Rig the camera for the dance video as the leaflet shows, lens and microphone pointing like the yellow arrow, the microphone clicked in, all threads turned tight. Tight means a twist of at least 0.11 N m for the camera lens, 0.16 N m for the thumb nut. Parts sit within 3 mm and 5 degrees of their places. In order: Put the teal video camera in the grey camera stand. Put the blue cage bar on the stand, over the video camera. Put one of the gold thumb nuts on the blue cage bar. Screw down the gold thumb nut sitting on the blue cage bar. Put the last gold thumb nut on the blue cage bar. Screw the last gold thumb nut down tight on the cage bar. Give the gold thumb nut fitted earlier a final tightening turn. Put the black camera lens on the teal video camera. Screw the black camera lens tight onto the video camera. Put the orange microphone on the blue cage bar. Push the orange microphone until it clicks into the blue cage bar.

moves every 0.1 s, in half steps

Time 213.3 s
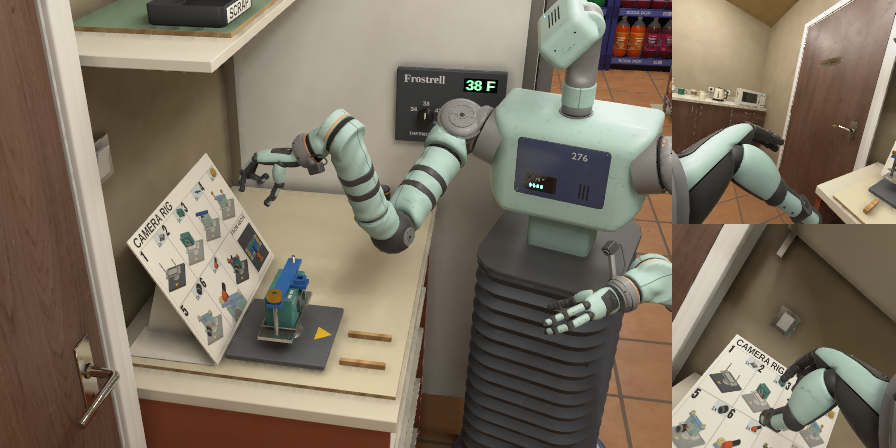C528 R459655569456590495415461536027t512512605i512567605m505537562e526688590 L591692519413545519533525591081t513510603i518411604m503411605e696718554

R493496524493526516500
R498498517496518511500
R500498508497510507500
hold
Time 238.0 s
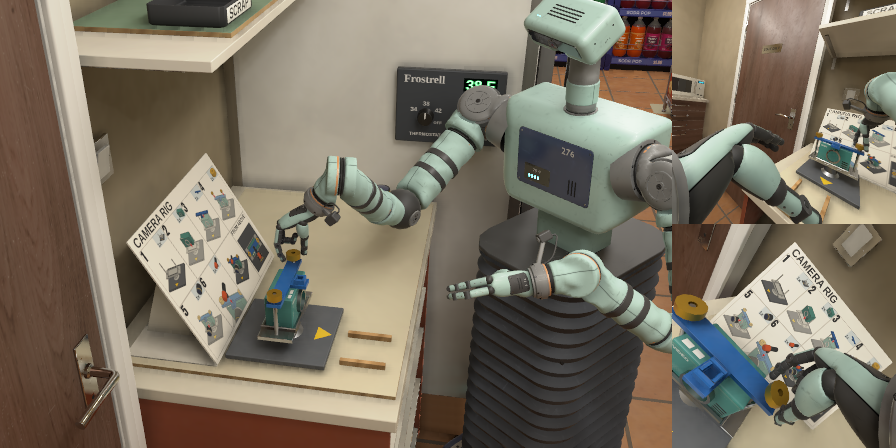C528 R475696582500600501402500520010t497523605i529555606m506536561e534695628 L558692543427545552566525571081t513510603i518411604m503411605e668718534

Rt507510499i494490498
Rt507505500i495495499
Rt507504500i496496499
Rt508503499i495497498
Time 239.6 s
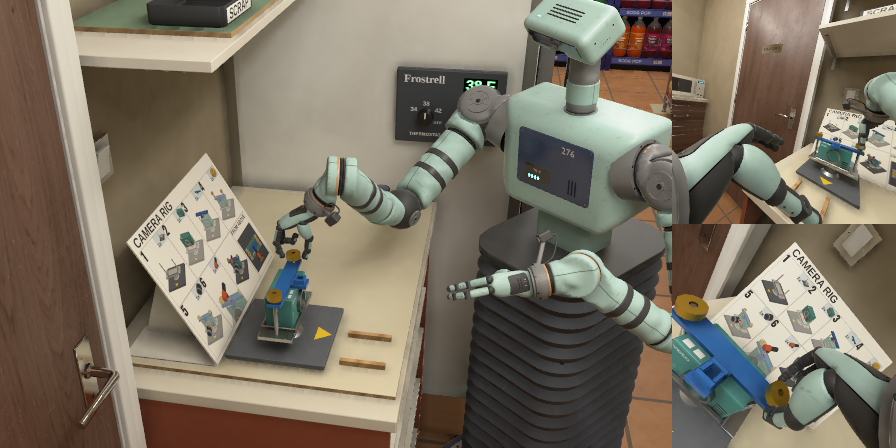C528 R476697582500600501402500520020t509517604i517562605m506536561e534695628 L558692543427545552566525571081t513510603i518411604m503411605e668718534

Rt487507500i512493500
Rt494508500i505492500
Rt502510500i498491499
Rt507510499i495490498
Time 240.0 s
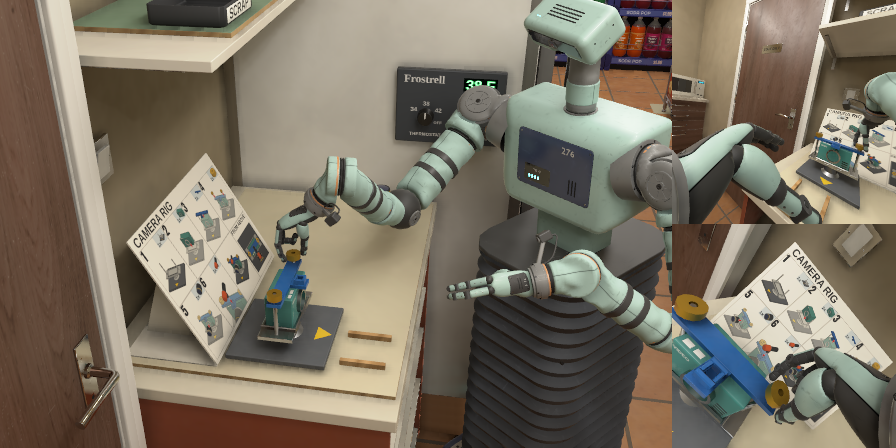C528 R476697582500600501402500520007t497525605i528554605m506536561e534695628 L558692543427545552566525571081t513510603i518411604m503411605e668718534

Rt508506500i495493499
Ri496495499
Rt507504500i495496499
Rt508503499i494496498
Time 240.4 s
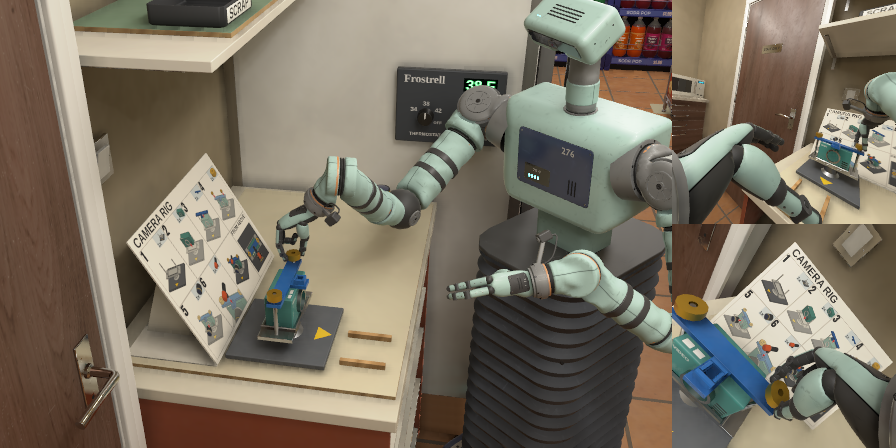C528 R475697582500600501402500520006t500526605i525553606m506536561e534695628 L558692543427545552566525571081t513510603i518411604m503411605e668718534

Rt510503499i494497498
Rt510504498i493496498
Rt511505498i493495498
Rt510506498i493494498
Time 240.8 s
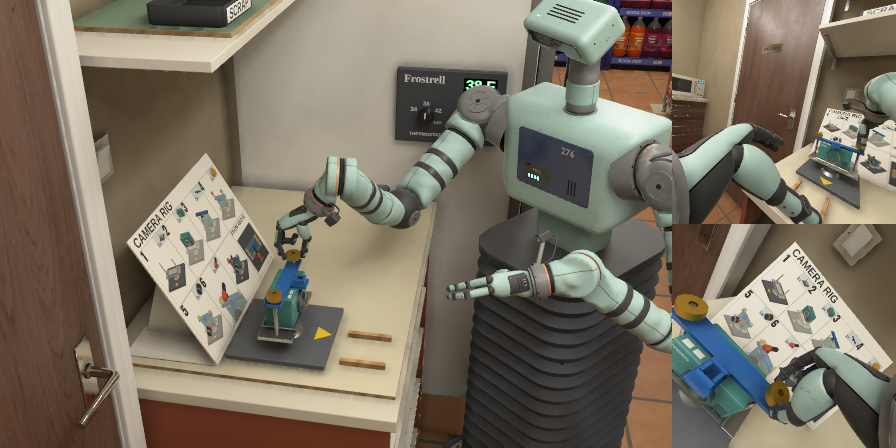C528 R475697582500600501402500520012t507522604i518557605m506536561e534695628 L558692543427545552566525571081t513510603i518411604m503411605e668718534

Rt509507498
Rt505499500i497501500
Rt503496500i499504500
Rt501495500i499505500
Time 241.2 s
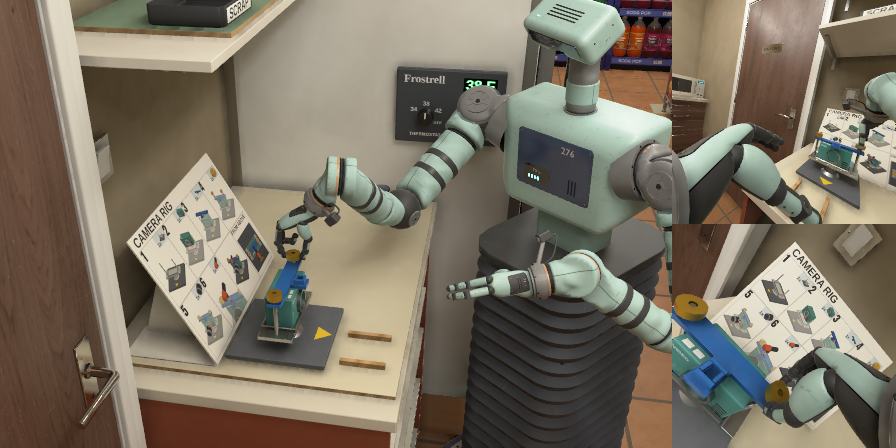C528 R475697582500600501402500520015t514520604i512559605m506536561e534695628 L558692543427545552566525571081t513510603i518411604m503411605e668718534

Rt497496500i503504500
Rt490499500i509501500
Rt485503500i515496500
Rt484507500i514493500
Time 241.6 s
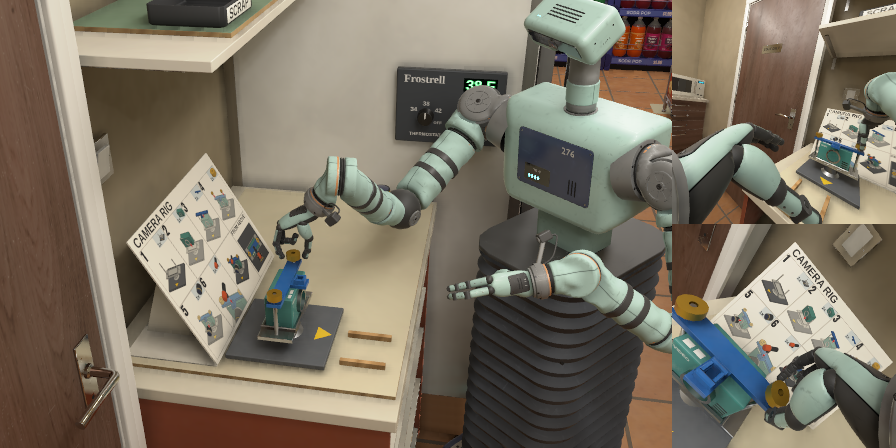C528 R476697582500600501402500520019t506517604i520562606m506536561e534695628 L558692543427545552566525571081t513510603i518411604m503411605e668718534

Rt491508500i509492500
Rt499509499i501492499
Rt506511499i496490498
Rt507509499i494491498
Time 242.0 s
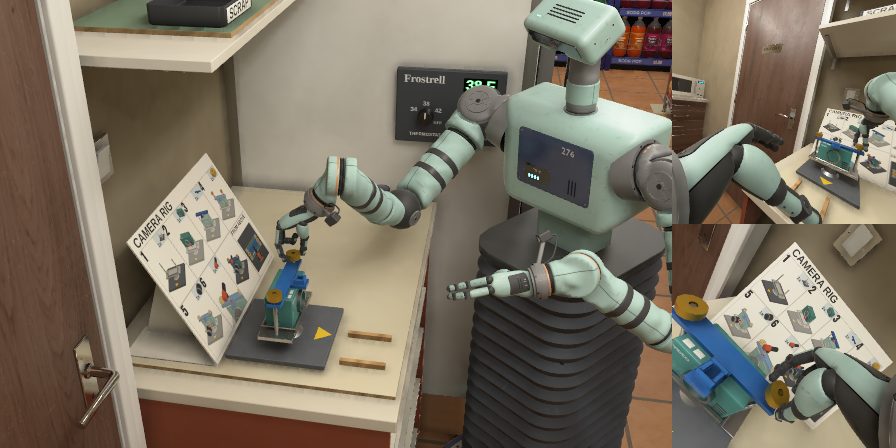C528 R476697582500600501402500520005t498527604i527552605m506536561e534695628 L558692543427545552566525571081t513510603i518411604m503411605e668718534

Rt507505500i495495499
Rt507504500
Rt508503500i495496499
Rt509503499i494496498
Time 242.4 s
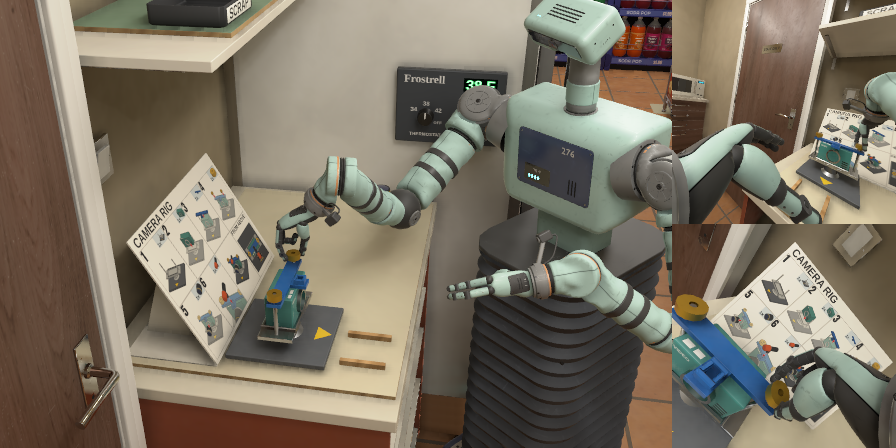C528 R476697582500600501402500520006t500526604i525553605m506536561e534695628 L558692543427545552566525571081t513510603i518411604m503411605e668718534

Rt511503499i493496498
Rt511504498i492496498
Rt511506498i493495498
Rt509507498i494493498
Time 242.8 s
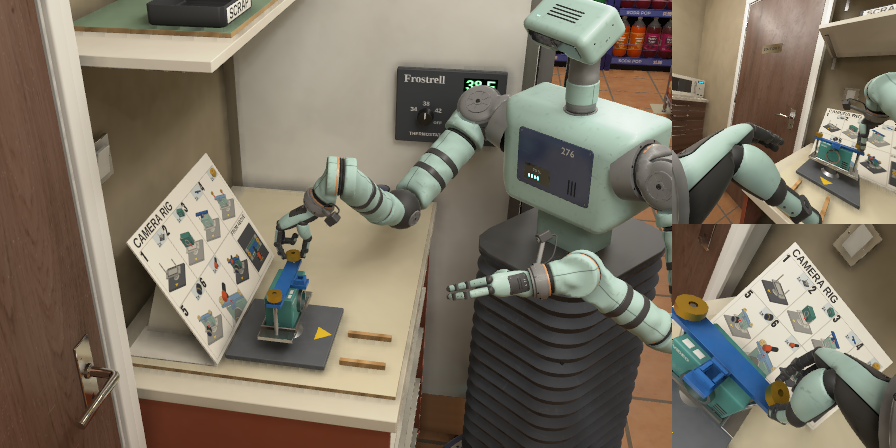C528 R475697582500600501402500520012t508522604i516558605m506536561e534695628 L558692543427545552566525571081t513510603i518411604m503411605e668718534

Rt508508498
Rt504497500i498503500
Rt502495500i499505500
Rt499495500i501505500
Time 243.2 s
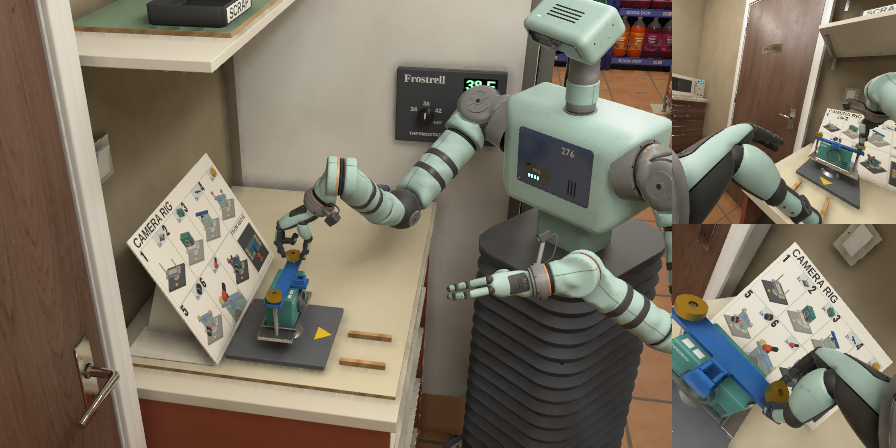C528 R475697582500600501402500520016t514520604i512560605m506536561e534695628 L558692543427545552566525571081t513510603i518411604m503411605e668718534

Rt493497500i507502500
Rt487501500i513498500
Rt483506500i515494500
Rt488508500i511493500
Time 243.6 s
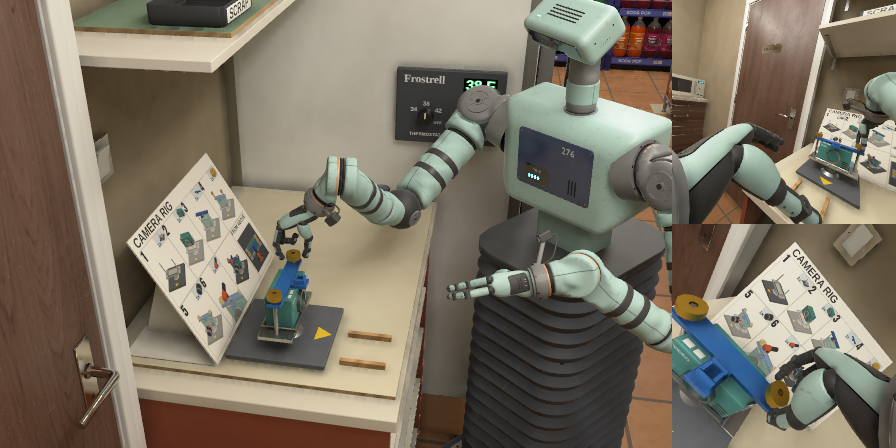C528 R476697582500600501402500520018t503518605i524561605m506536561e534695628 L558692543427545552566525571081t513510603i518411604m503411605e668718534

Rt496509500i504492500
Rt503510500i497491499
Rt507510499i494490498
Rt507506500i495493499
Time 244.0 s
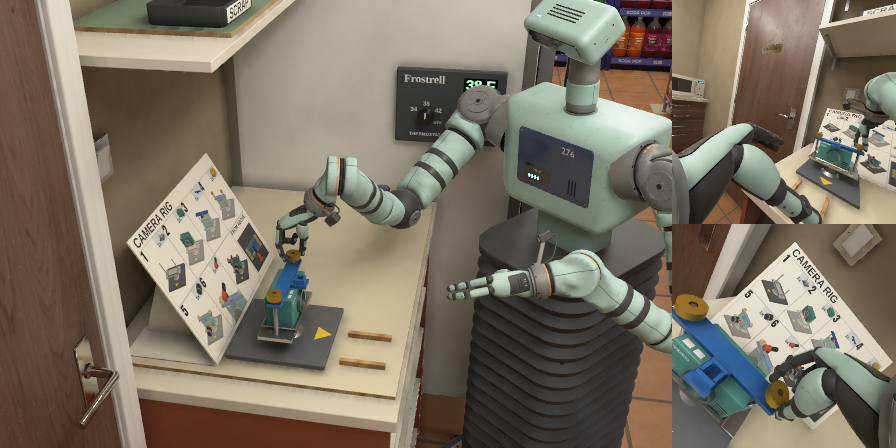C528 R476697582500600501402500520005t499527605i526553605m506536561e534695628 L558692543427545552566525571081t513510603i518411604m503411605e668718534

Rt507504500i496495499
Rt508504499i496495498
Rt509503499i494496498
Rt510503499i493496498
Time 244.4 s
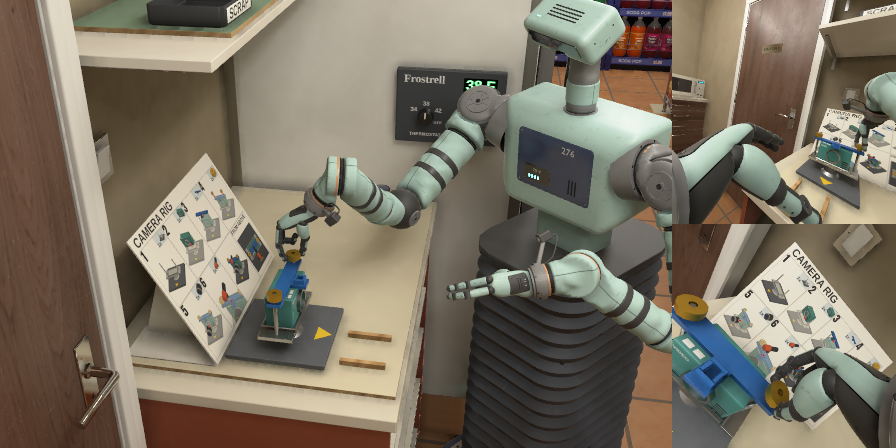C528 R475697582500600501402500520007t501525604i524554605m506536561e534695628 L558692543427545552566525571081t513510603i518411604m503411605e668718534

Rt511504498i492496498
Rt511505498i493495498
Rt510507498i494494498
Rt508507498
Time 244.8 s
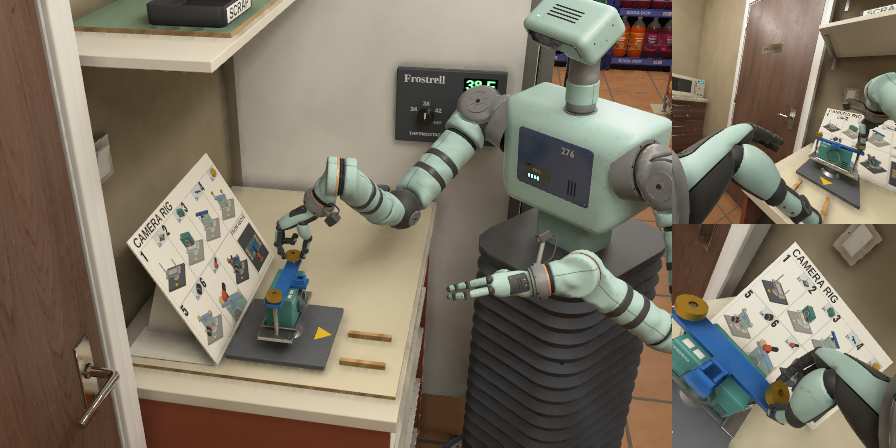C528 R475697582500600501402500520013t510521604i515558605m506536561e534695628 L558692543427545552566525571081t513510603i518411604m503411605e668718534

Rt504498500i497501500
Rt502495500i498504500
Rt501495500i499505500
Rt496496500i504503500
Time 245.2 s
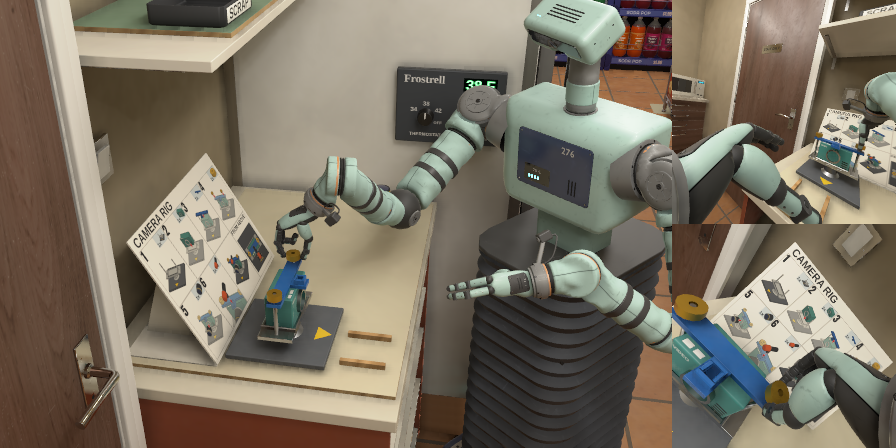C528 R475697582500600501402500520018t514518604i512561605m506536561e534695628 L558692543427545552566525571081t513510603i518411604m503411605e668718534

Rt489500500i510500500
Rt484504500i515495500
Rt485507500i514493500
Rt492508500i507492500
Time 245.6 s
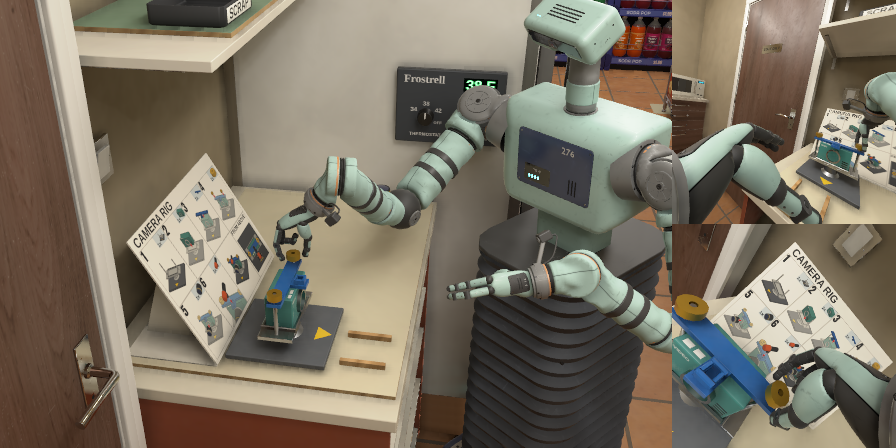C528 R476697582500600501402500520016t499519604i526559606m506536561e534695628 L558692543427545552566525571081t513510603i518411604m503411605e668718534

Rt501510500i500491499
Rt507511499i495490498
Rt508507500i494493498
Rt507504500
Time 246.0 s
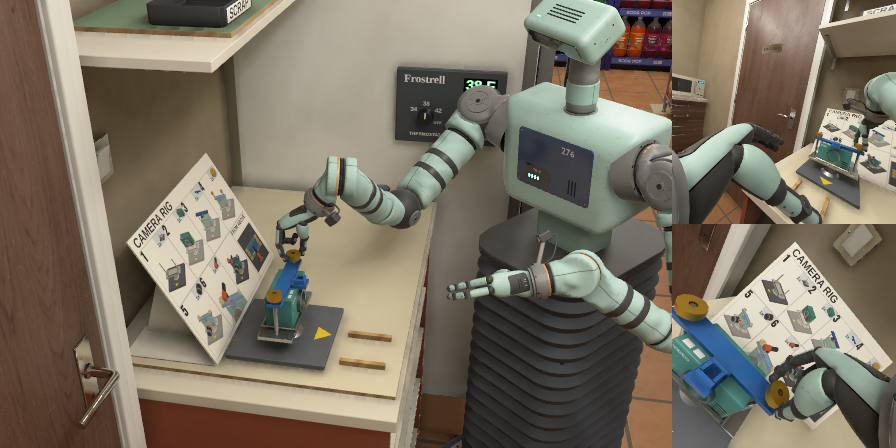C528 R476697582500600501402500520005t499527604i526552605m506536561e534695628 L558692543427545552566525571081t513510603i518411604m503411605e668718534

Rt507504500i495496499
Rt508504499i495496498
Rt510504499i494496498
Rt510504498i493496498
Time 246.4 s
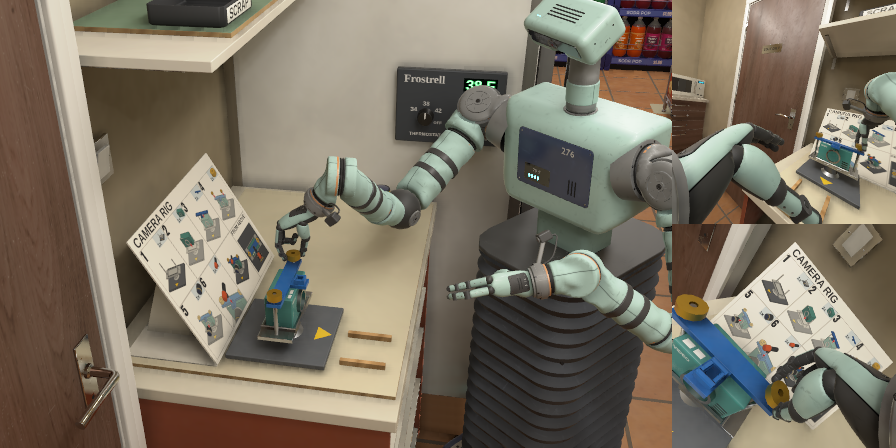C528 R475697582500600501402500520008t502524604i523555605m506536561e534695628 L558692543427545552566525571081t513510603i518411604m503411605e668718534

Rt511505498i493495498
Rt510506498i493494498
Rt509507498
Rt505499500i496501500
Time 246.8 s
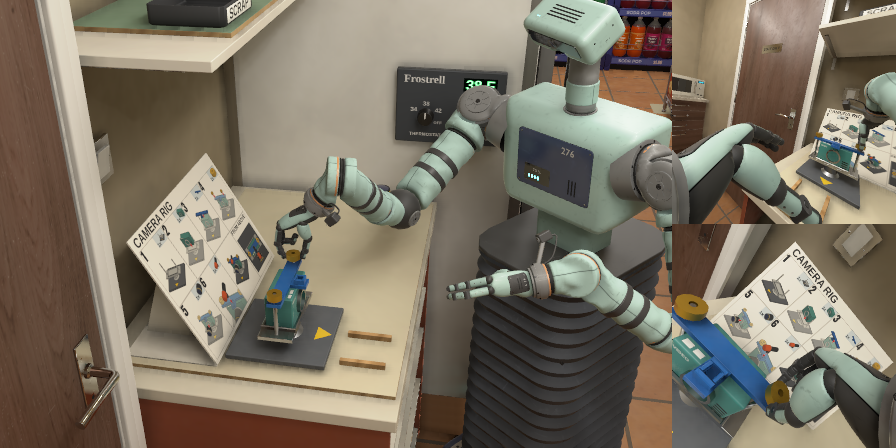C528 R475697582500600501402500520013t511521604i514558605m506536561e534695628 L558692543427545552566525571081t513510603i518411604m503411605e668718534

Rt504497500i498503500
Rt502495500i498505500
Rt499496500i502504500
Rt492498500i508502500
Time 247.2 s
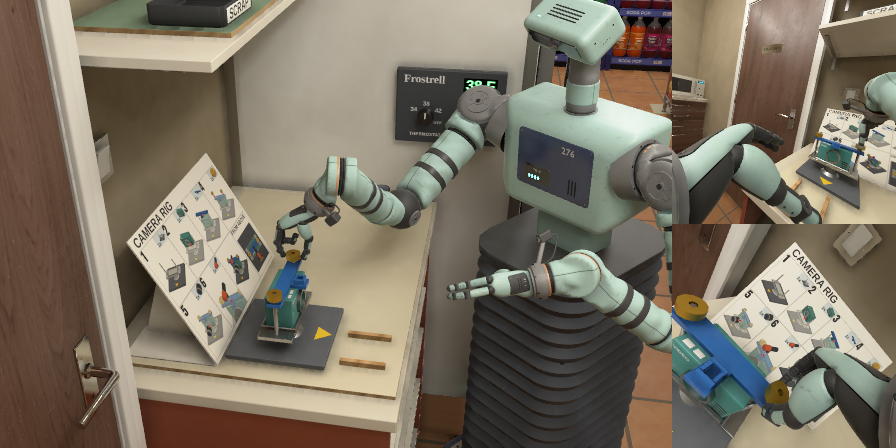C528 R476697582500600501402500520019t514517604i512562605m506536561e534695628 L558692543427545552566525571081t513510603i518411604m503411605e668718534

R501498503t486502500i514497500
Rt484506500i515493500
Rt489508500i510492500
Rt497509500i502492499
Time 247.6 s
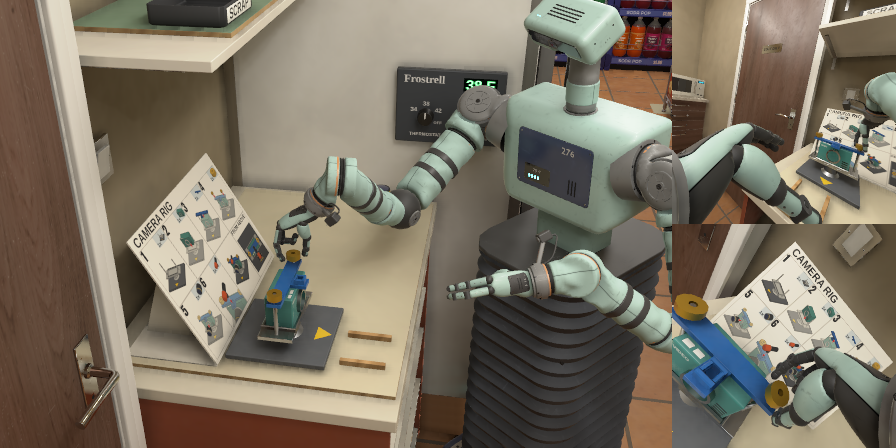C528 R475697582500600501402500520013t498521605i528558606m506536561e534695628 L558692543427545552566525571081t513510603i518411604m503411605e668718534

Rt504510500i496491499
Rt507510499i494491498
Rt507505500i496494499
Rt507504500i496495499
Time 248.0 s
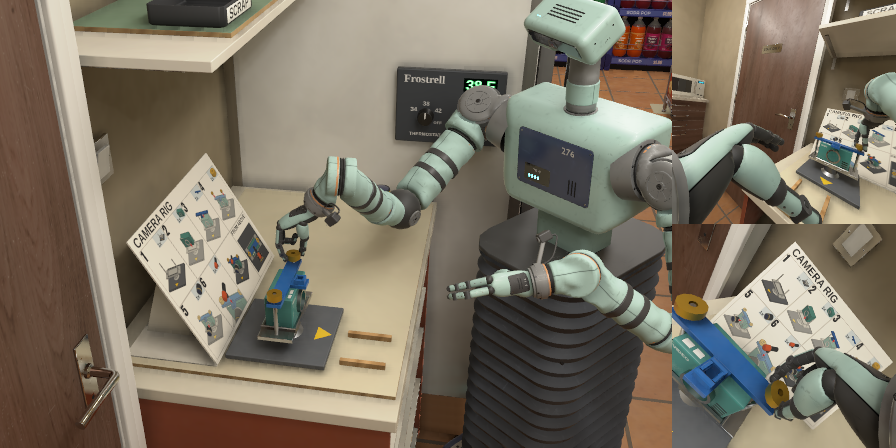C528 R475697582500600501402500520005t500527605i526552605m506536561e534695628 L558692543427545552566525571081t513510603i518411604m503411605e668718534

Rt508503499i495496498
Rt509503499i494496498
Rt510503499i493496498
Rt511504498i493496498
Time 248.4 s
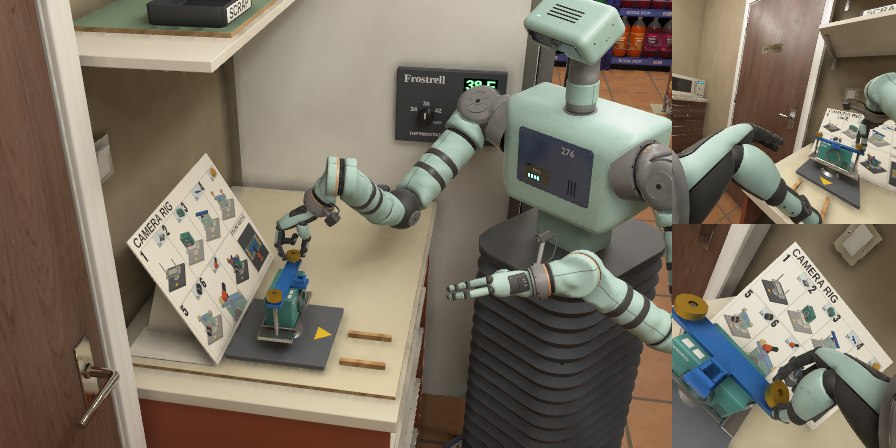C528 R475697582500600501402500520010t504523604i520556605m506536561e534695628 L558692543427545552566525571081t513510603i518411604m503411605e668718534

Rt511506498i493495498
Rt510507498i494494498
hold
Rt503498500i497502500
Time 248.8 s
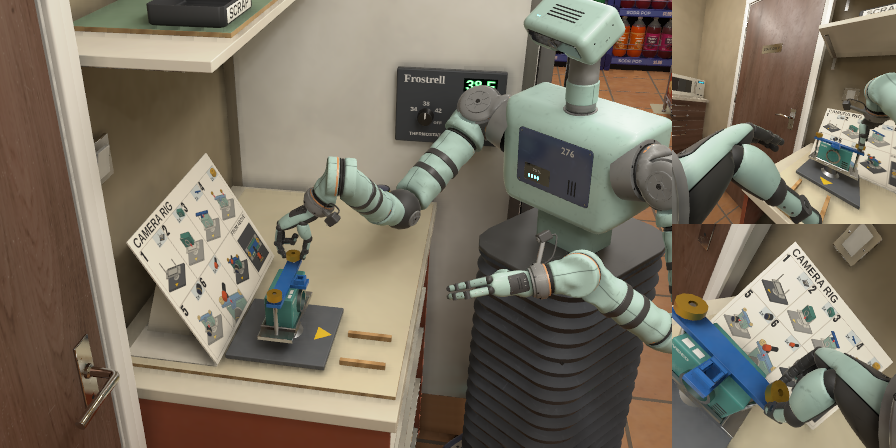C528 R475697582500600501402500520013t513521604i513558605m506536561e534695628 L558692543427545552566525571081t513510603i518411604m503411605e668718534

Rt502495500i498505500
Rt500495500i500505500
Rt495497500i506503500
Rt488501500i512499500
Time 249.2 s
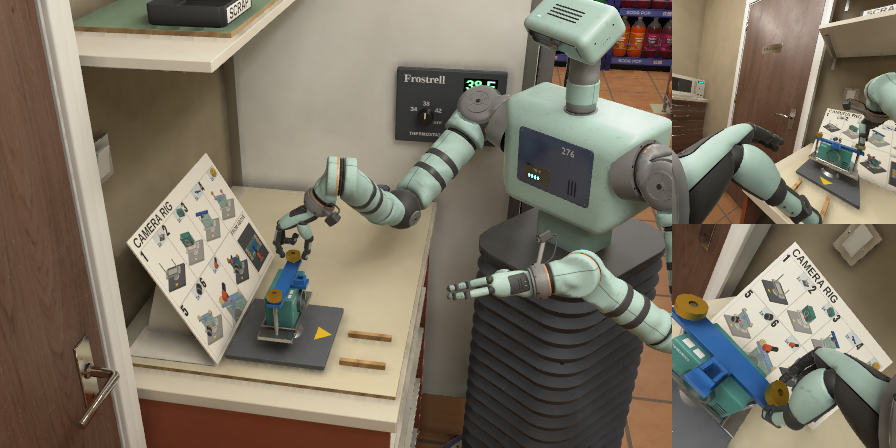C528 R476697582500600501402500520020t511517604i515563605m506536561e534695628 L558692543427545552566525571081t513510603i518411604m503411605e668718534

Rt484505500i515495500
Rt487507500i512493500
Rt494508500i505492500
Rt502510499i498491499
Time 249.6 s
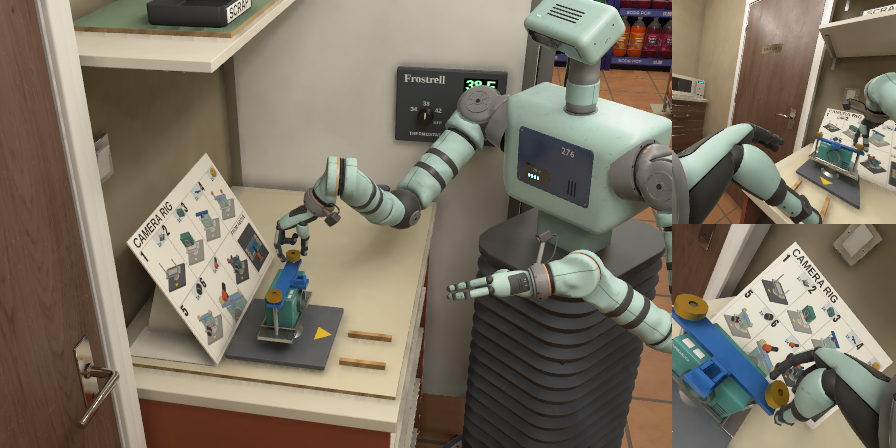C528 R475697582500600501402500520010t497524605i528555605m506536561e534695628 L558692543427545552566525571081t513510603i518411604m503411605e668718534

Rt507510499i495490498
Rt507506500i495493499
Rt507504500i496495499
Rt507504500i495496499
Rt508504499i494496498
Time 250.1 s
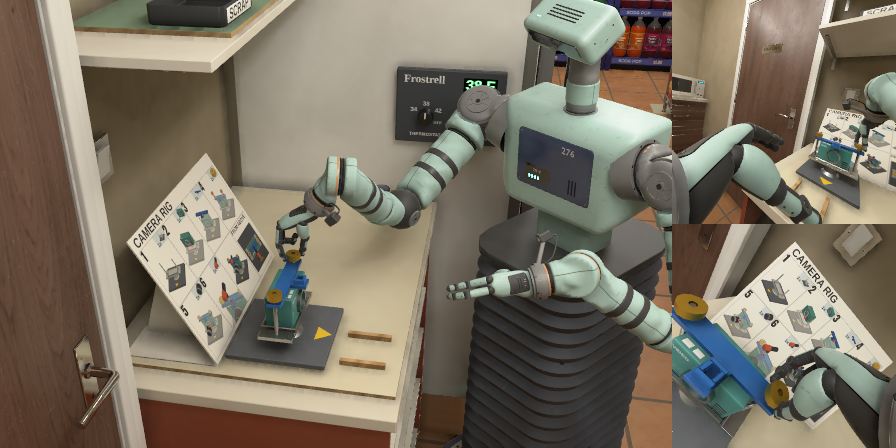C528 R475697582500600501402500520006t500526604i525553606m506536561e534695628 L558692543427545552566525571081t513510603i518411604m503411605e668718534

Rt510503499i494496498
Rt510504499i493496498
Rt511505498i493495498
Rt510506498i493494498
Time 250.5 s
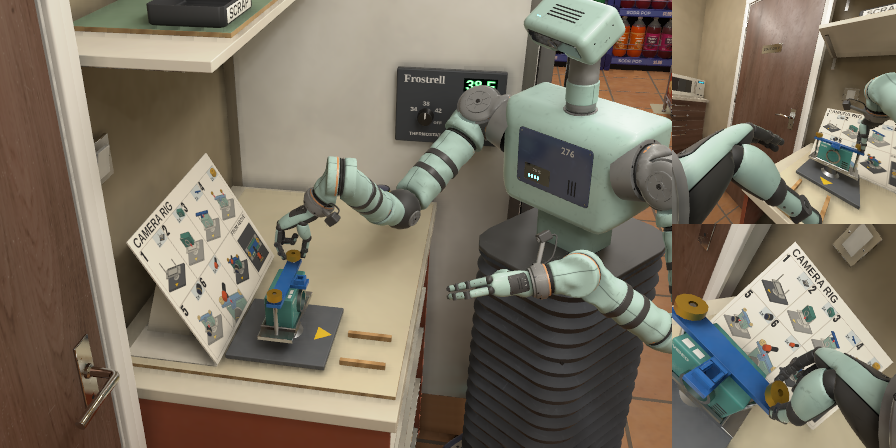C528 R475697582500600501402500520012t506522605i518557605m506536561e534695628 L558692543427545552566525571081t513510603i518411604m503411605e668718534

Rt509507498
Rt505499500i497501500
Rt503496500i498504500
Rt502495500i499505500
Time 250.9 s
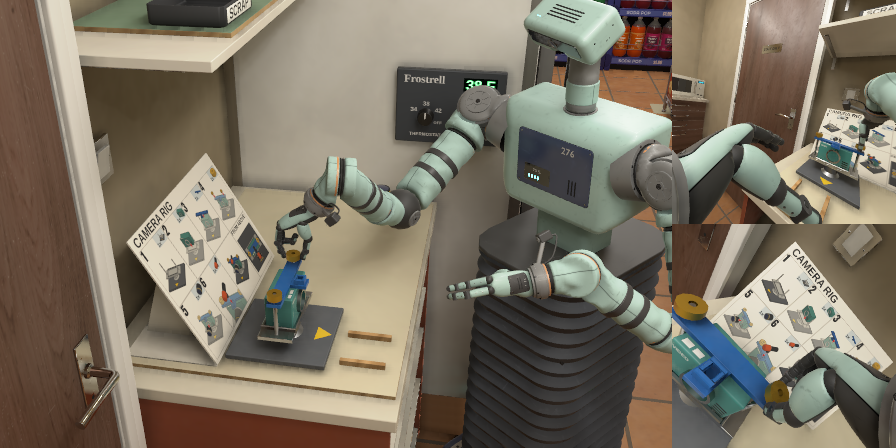C528 R475697582500600501402500520015t513520604i512559605m506536561e534695628 L558692543427545552566525571081t513510603i518411604m503411605e668718534

Rt497496500i503504500
Rt490499500i509501500
Rt485504500i515496500
Rt485507500i515493500
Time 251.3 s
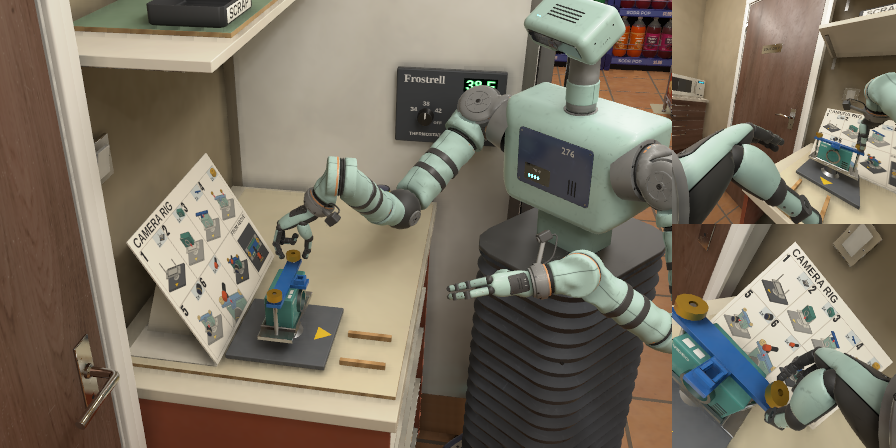C528 R475697582500600501402500520019t506517605i520562606m506536561e534695628 L558692543427545552566525571081t513510603i518411604m503411605e668718534

Rt491508500i509492500
Rt499509499i501491499
Rt505510499i495490498
Rt507509499i494491498
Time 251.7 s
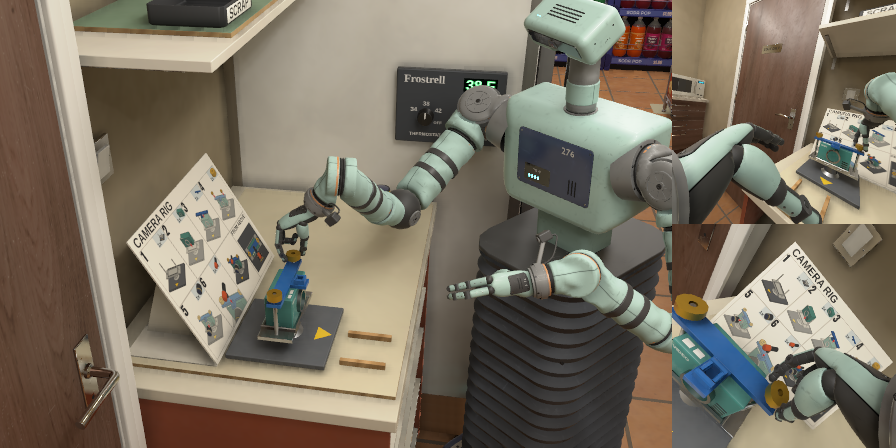C528 R475697582500600501402500520005t498527604i527552605m506536561e534695628 L558692543427545552566525571081t513510603i518411604m503411605e668718534

Rt507505500i495495499
Rt507504500
Rt508503500i495496499
Rt509503499i494496498
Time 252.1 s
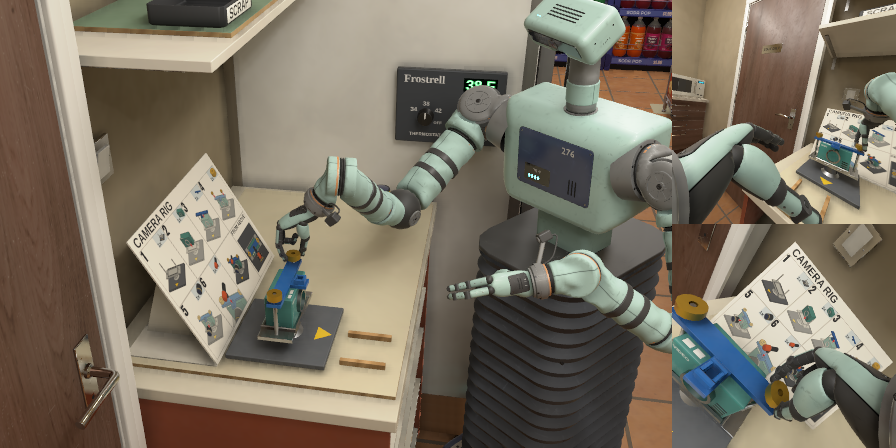C528 R475697582500600501402500520006t501526604i525553606m506536561e534695628 L558692543427545552566525571081t513510603i518411604m503411605e668718534

Rt511503499i493496498
Rt511504498i492496498
Rt511506498i493495498
Rt509507498i494493498
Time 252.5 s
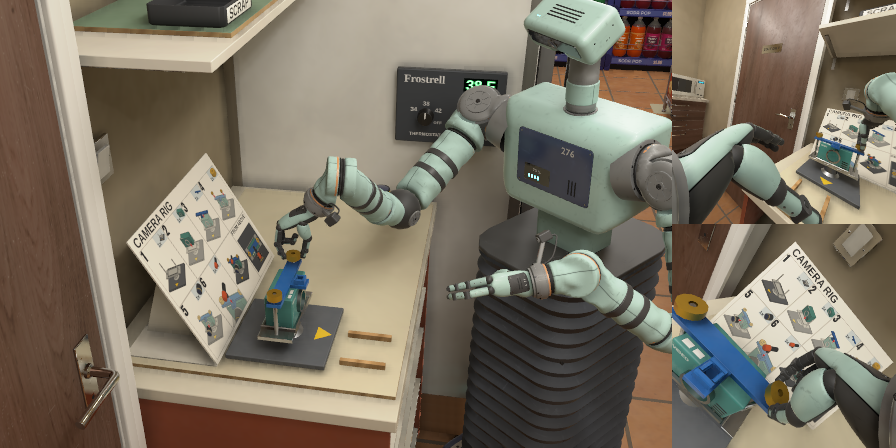C528 R475697582500600501402500520013t508522604i516558605m506536561e534695628 L558692543427545552566525571081t513510603i518411604m503411605e668718534

Rt508508498
Rt503497500i497503500
Rt502495500i499505500
Rt499495500i501505500
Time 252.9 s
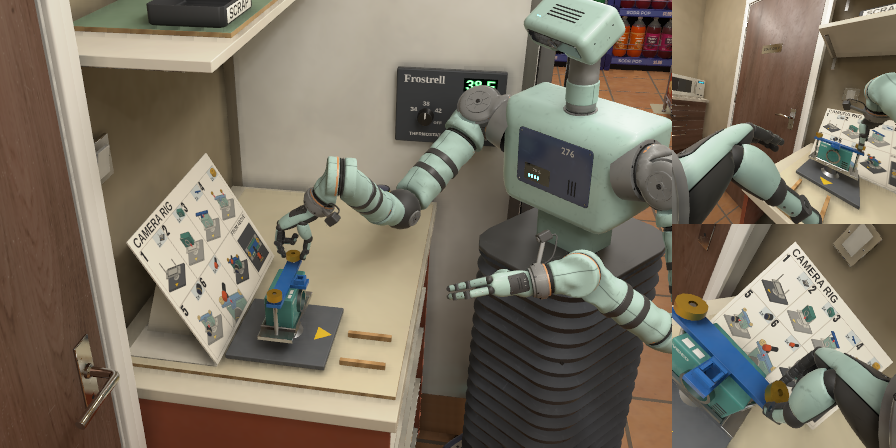C528 R475697582500600501402500520016t514519604i512560605m506536561e534695628 L558692543427545552566525571081t513510603i518411604m503411605e668718534

Rt493497500i507502500
Rt487502500i513498500
Rt484506500i515494500
Rt488508500i511493500
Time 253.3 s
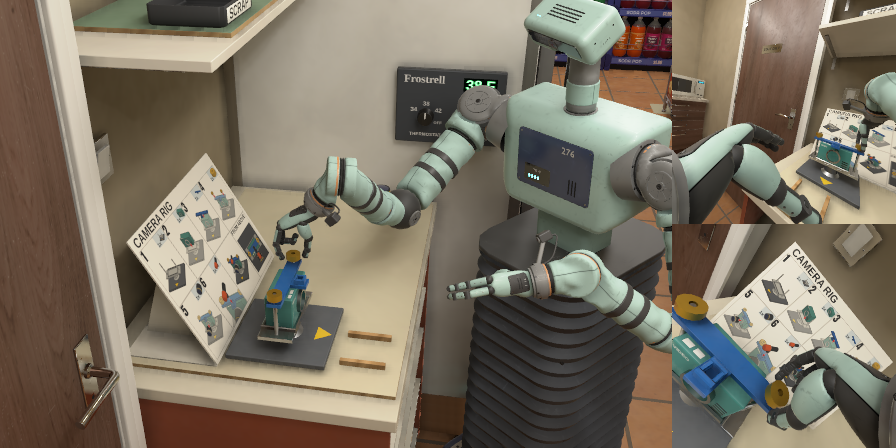C528 R475697582500600501402500520017t502518604i524561606m506536561e534695628 L558692543427545552566525571081t513510603i518411604m503411605e668718534

Rt496508500i504492500
Rt503510500i497491499
Rt507510499i495490498
Rt507506500i495494499
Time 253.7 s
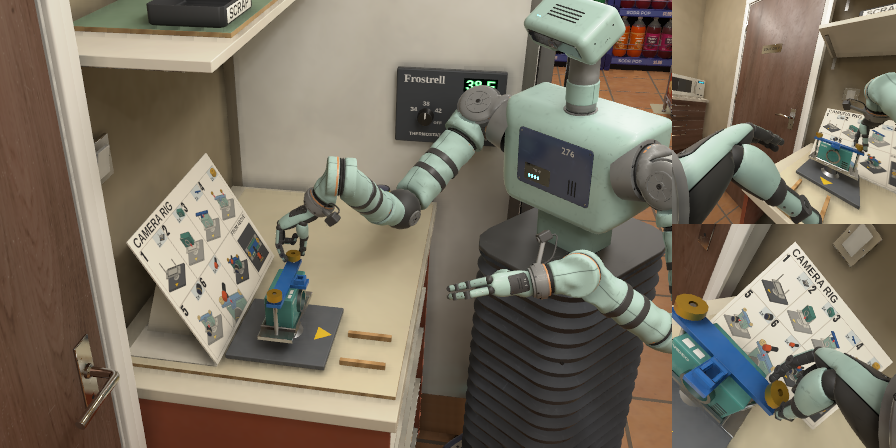C528 R475697582500600501402500520005t499527605i527553605m506536561e534695628 L558692543427545552566525571081t513510603i518411604m503411605e668718534

Rt507504499i496495498
Rt508504499i495496498
Rt508503499i494496498
Rt510504499i493496498
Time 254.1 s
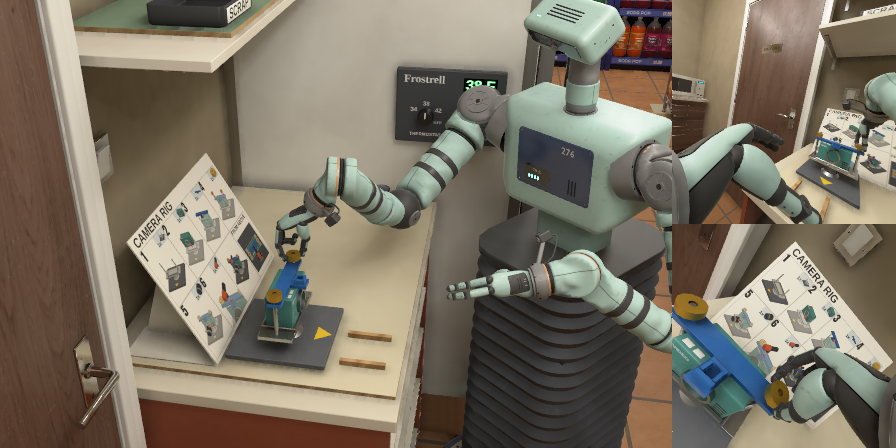C528 R475697582500600501402500520008t501525604i524554605m506536561e534695628 L558692543427545552566525571081t513510603i518411604m503411605e668718534

Rt511504499i493496499
Rt511505498i493495498
Rt510507498i494494498
Rt508507498
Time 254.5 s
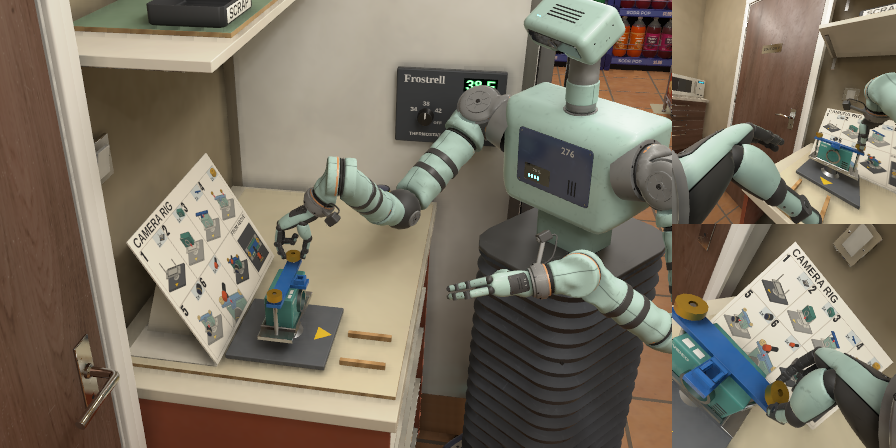C528 R475697582500600501402500520013t510521604i515558605m506536561e534695628 L558692543427545552566525571081t513510603i518411604m503411605e668718534

Rt504498500i497501500
Rt502495500i498504500
Rt501495500i499505500
Rt496496500i504504500
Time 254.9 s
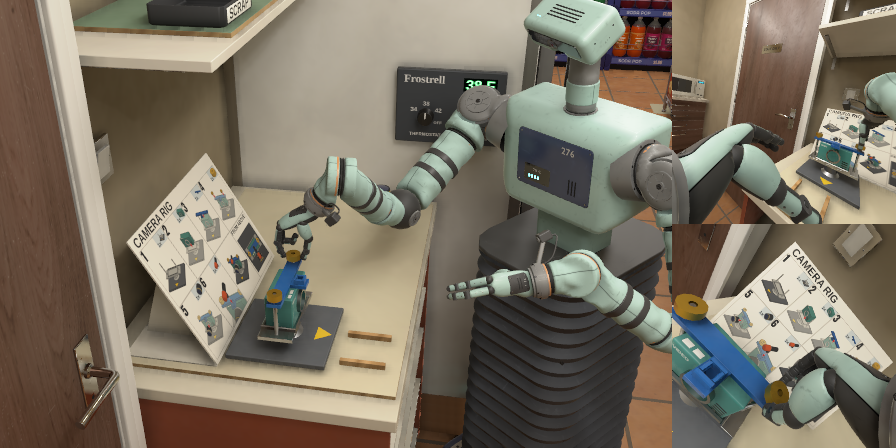C528 R475697582500600501402500520018t514518604i512561605m506536561e534695628 L558692543427545552566525571081t513510603i518411604m503411605e668718534

Rt489500500i510500500
Rt484505500i515495500
R501498503t485507500i514493500
Rt492508500i507492500
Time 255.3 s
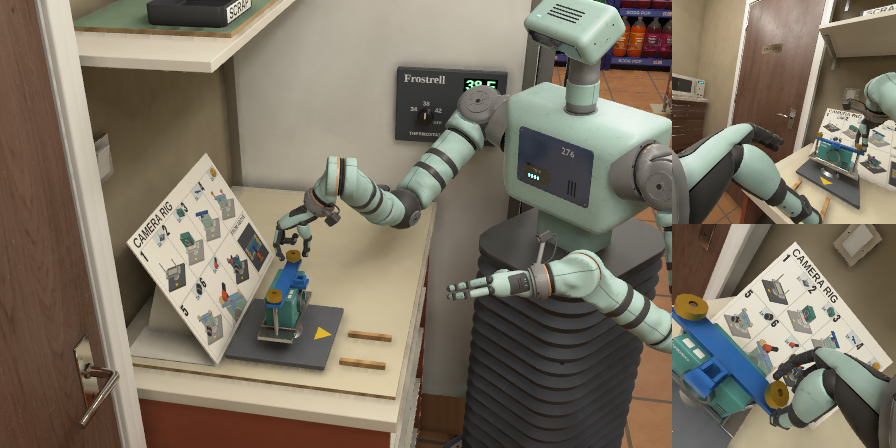C528 R475697582500600501402500520015t499520605i526559606m506536561e534695628 L558692543427545552566525571081t513510603i518411604m503411605e668718534

Rt501509500i500491499
Rt507511499i495490498
Rt509507500i495493499
hold
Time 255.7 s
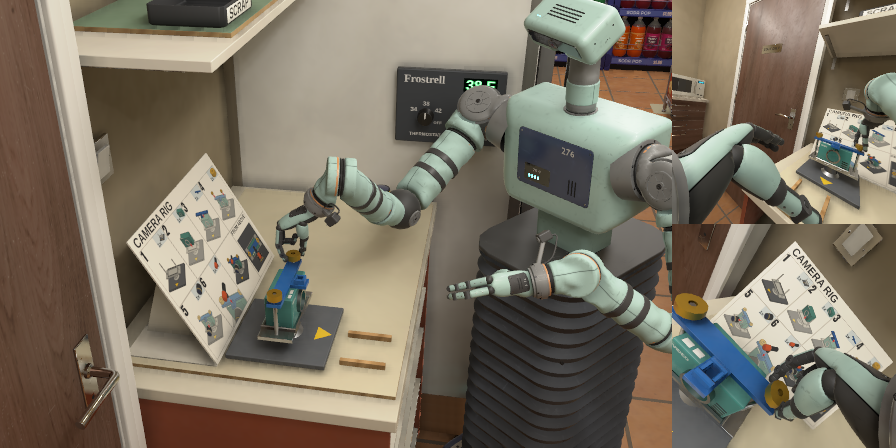C528 R475697582500600501402500520005t499527604i526552605m506536561e534695628 L558692543427545552566525571081t513510603i518411604m503411605e668718534

Rt507504500i495496499
Rt508504499i494496498
Rt509503499i493496498
Rt510504498i493496498
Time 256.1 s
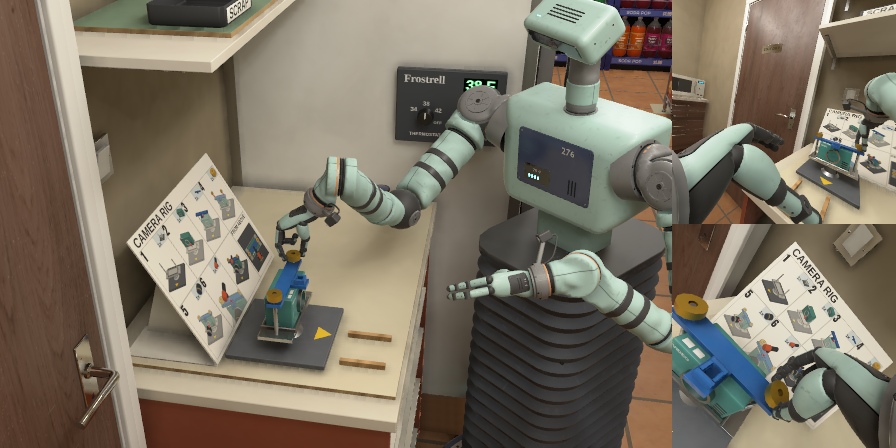C528 R475697582500600501402500520009t502524605i522555606m506536561e534695628 L558692543427545552566525571081t513510603i518411604m503411605e668718534

Rt511505498i493495498
Rt511506498i494494498
Ri495493498
Rt505499500i496501500
